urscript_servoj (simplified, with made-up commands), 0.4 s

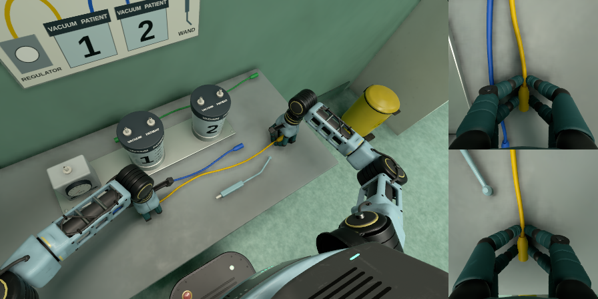R joints 25 63 -26 92 67 -92 12, 454 -420 15, 0 3 -100, 100 3 0, 2, tips 19 -10 131, 19 9 131, -19 12 130, -19 -13 130. L joints 81 37 -100 104 80 -75 70, 437 107 15, 0 -4 -100, -100 -3 0, 2, tips 19 11 131, 19 -7 132, -19 -11 130, -19 14 130. Torso joints 641. Base. Camera 184 105 831, 35 -33 -88, -49 -86 13
right: servoj([0.4395, 1.0940, -0.4607, 1.6078, 1.1759, -1.6038, 0.2069])
right: rq_move(249)
right: set_thumb([0.019, -0.010, 0.131])
right: set_index([0.019, 0.009, 0.131])
right: set_middle([-0.019, 0.012, 0.130])
right: set_ring([-0.019, -0.013, 0.130])
left: servoj([1.4173, 0.6530, -1.7419, 1.8160, 1.3972, -1.3111, 1.2259])
left: rq_move(251)
left: set_thumb([0.019, 0.011, 0.131])
left: set_index([0.019, -0.007, 0.132])
left: set_middle([-0.019, -0.011, 0.130])
left: set_ring([-0.019, 0.014, 0.130])
set_torso([0.641])
set_base([0.000, 0.000, 0.0000])

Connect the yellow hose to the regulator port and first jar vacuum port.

right: servoj([0.4407, 1.0924, -0.4617, 1.6062, 1.1749, -1.6037, 0.2065])
right: rq_move(255)
right: set_thumb([0.019, 0.033, 0.093])
right: set_index([0.019, -0.042, 0.067])
right: set_middle([-0.019, -0.037, 0.073])
right: set_ring([-0.019, 0.038, 0.072])
left: servoj([1.3164, 0.6677, -1.6276, 1.8143, 1.3337, -1.3782, 1.2090])
left: rq_move(255)
left: set_thumb([0.019, -0.033, 0.093])
left: set_index([0.019, 0.043, 0.067])
left: set_middle([-0.019, 0.038, 0.073])
left: set_ring([-0.019, -0.037, 0.073])
set_base([0.000, 0.000, 0.0001])
